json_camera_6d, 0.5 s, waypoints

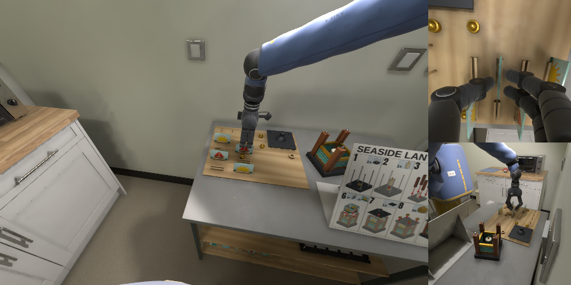R 146 -6 778, 0 74 67, -16 66 -73, 15, tips 0 -19 176, 15 18 178, -15 18 178. Base. Camera 612, 0 -74 -68
{"arm": {"position": [0.146, -0.006, 0.778], "rotation": [0.987, 0.110, -0.120, -0.163, 0.664, -0.729], "gripper": 0.015, "thumb": [0.000, -0.019, 0.176], "index": [0.015, 0.018, 0.178], "middle": [-0.015, 0.018, 0.178]}, "base": [0.000, 0.000, 0.000]}

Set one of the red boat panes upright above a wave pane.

{"arm": {"position": [0.146, 0.008, 0.791], "rotation": [0.987, 0.111, -0.120, -0.163, 0.665, -0.729], "gripper": 0.015, "thumb": [0.000, -0.019, 0.176], "index": [0.015, 0.017, 0.178], "middle": [-0.015, 0.018, 0.178]}, "base": [0.000, 0.000, 0.000]}
